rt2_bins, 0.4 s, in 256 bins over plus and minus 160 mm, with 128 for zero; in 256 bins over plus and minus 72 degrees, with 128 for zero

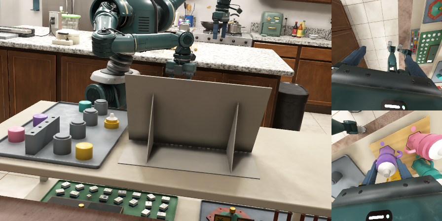R 429 -264 128, 0 -1 -100, 98 18 0, 53. L 372 282 310, 0 0 -100, 0 -100 0, 110. Base. Camera 1040 -1583 494, -43 85 -29, 88 47 8

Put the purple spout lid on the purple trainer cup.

0 128 128 127 128 128 58 155 128 128 128 128 128 128 0 128 128 128
